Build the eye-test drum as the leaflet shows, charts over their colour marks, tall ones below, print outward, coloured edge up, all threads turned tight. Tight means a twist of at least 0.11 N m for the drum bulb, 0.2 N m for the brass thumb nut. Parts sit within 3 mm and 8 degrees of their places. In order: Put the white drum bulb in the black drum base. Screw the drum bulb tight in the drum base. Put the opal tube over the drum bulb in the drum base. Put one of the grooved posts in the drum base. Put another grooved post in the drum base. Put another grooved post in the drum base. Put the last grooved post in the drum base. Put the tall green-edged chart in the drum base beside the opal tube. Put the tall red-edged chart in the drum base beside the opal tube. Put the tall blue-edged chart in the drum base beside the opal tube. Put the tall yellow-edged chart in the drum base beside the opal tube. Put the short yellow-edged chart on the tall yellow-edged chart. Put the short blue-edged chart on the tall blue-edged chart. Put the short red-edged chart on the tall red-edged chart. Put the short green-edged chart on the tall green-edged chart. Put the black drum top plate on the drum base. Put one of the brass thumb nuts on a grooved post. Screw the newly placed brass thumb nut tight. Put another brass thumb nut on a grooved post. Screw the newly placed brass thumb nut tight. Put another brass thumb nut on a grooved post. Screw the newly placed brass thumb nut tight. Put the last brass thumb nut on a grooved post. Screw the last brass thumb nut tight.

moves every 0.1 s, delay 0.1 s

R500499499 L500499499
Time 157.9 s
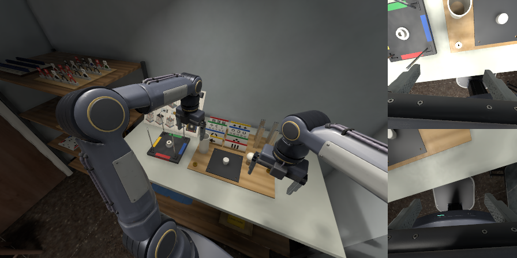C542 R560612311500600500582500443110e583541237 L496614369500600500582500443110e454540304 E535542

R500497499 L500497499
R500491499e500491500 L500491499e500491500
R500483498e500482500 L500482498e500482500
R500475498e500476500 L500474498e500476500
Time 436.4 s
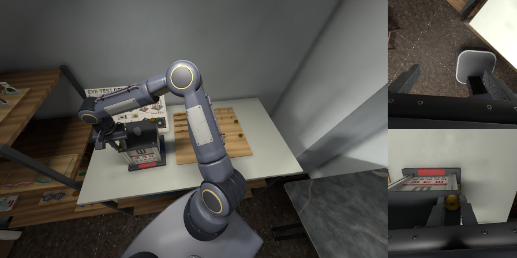C553 R419643334500600500401500485024e494561340 L363611259500600500574500568110e417537204 E458552

R502499499500562500500
R501499499500562500500
R501499499500561500500
R501499499500563500500
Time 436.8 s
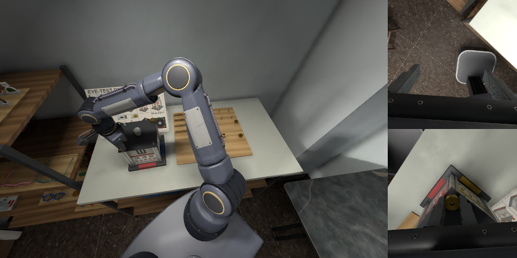C553 R419643334500600500425500566023e493557335 L363611259500600500574500568110e417537204 E458552

R501499500500561500500
R501499500500561500500
R501499500500561500500
R501499500500562500500e495494488
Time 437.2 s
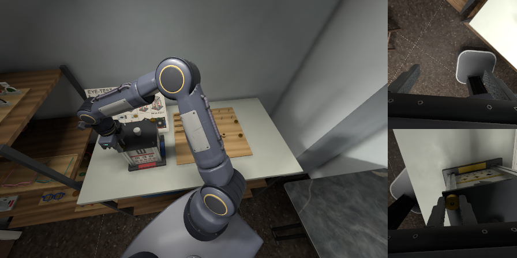C553 R419643334500600500504500600023e491552329 L363611259500600500574500568110e417537204 E458552

R501499500500563500500
R501499500500562500500
R501500500500562500500
R501499500500561500500
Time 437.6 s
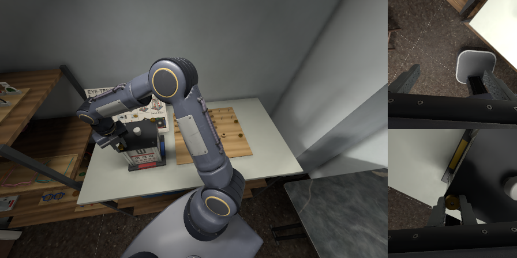C553 R419643334500600500580500560023e489549323 L363611259500600500574500568110e417537204 E458552

R501499500500560500500
R502499500500547500500
R502499500501532500512
R502499500501504500500
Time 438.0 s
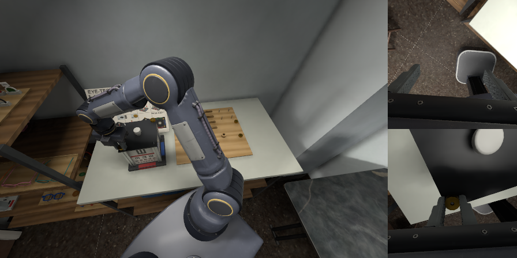C553 R419643334500600500599500484023e486547317 L363611259500600500574500568110e417537204 E458552

R502499500500478500500
R502499500500456500500
R501500500500444500500e506507518
R501500500500439500500
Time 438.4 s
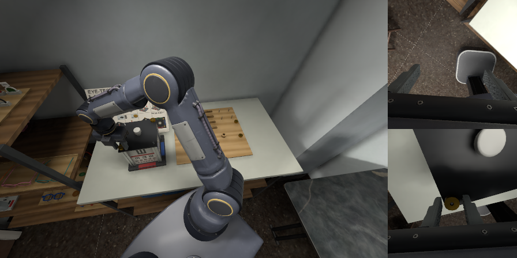C553 R419643334500600500600500505035e487547319 L363611259500600500574500568110e417537204 E458552

R501500500500438500500
R501499500500438500500
R501499499500439500500
R501499500500438500500
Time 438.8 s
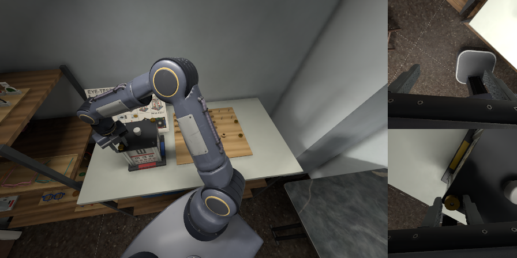C553 R419643334500600500561500580035e490550326 L363611259500600500574500568110e417537204 E458552

R502500500500437500500
R501500500500438500500
R501499499500438500500
R501499499500437500500e504512516
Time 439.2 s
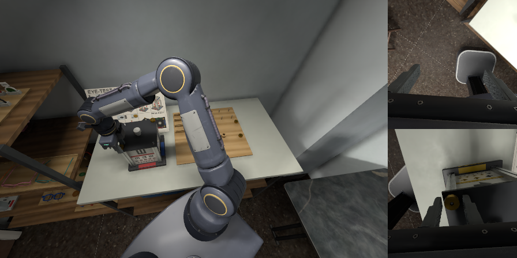C553 R419643334500600500478500598035e491554331 L363611259500600500574500568110e417537204 E458552

R502499500500438500500
R502500500500438500500
R501500500500440500500
R501500499500439501500
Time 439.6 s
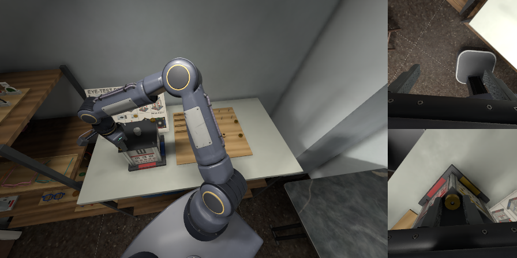C553 R419643334500600500410501544035e493558337 L363611259500600500574500568110e417537204 E458552

R501499500500438501500
R501499499500438500500e502514514
R501499499501439500500
R501500500500439500500
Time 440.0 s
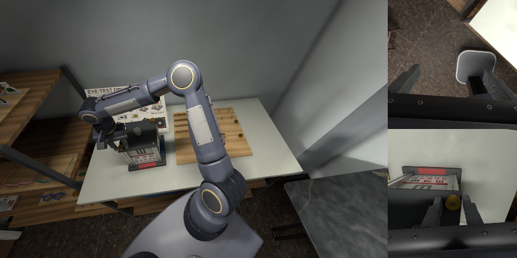C553 R419643334500600500409500459035e494563342 L363611259500600500574500568110e417537204 E458552

R501500500500440500479
R501499500500453500500
R501499499500466500500
R501499499500481500500
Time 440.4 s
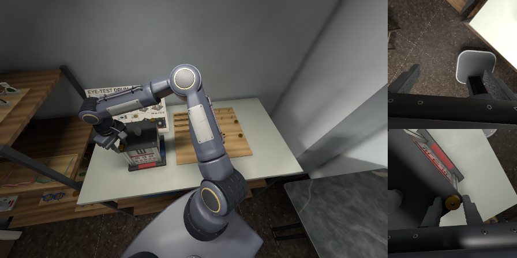C553 R419643334500600500465500406033e495568346 L363611259500600500574500568110e417537204 E458552

hold
R501500500
hold
hold
hold
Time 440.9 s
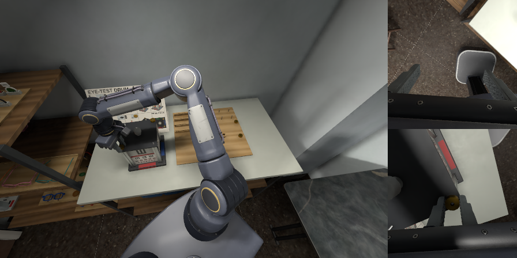C553 R419643334500600500482500402023e495569347 L363611259500600500574500568110e417537204 E458552

R501500500500514501500e500501500
R501500500500530501500
R501500500500546500500
R501500500500556500500
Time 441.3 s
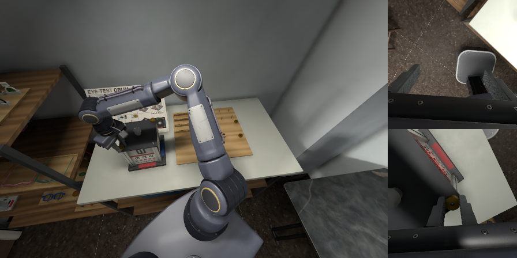C553 R419643334500600500456500410023e495568346 L363611259500600500574500568110e417537204 E458552

R501500500500560500500
R501500500500562500500
R501500500500563500500e498489490
R502500500500562500500
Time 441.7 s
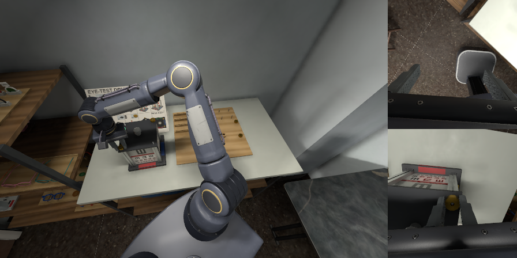C553 R419643334500600500403500475023e494562342 L363611259500600500574500568110e417537204 E458552

R502500500500561500500
R502500500500561500500
R502500500500563500500
R502500500500563500500
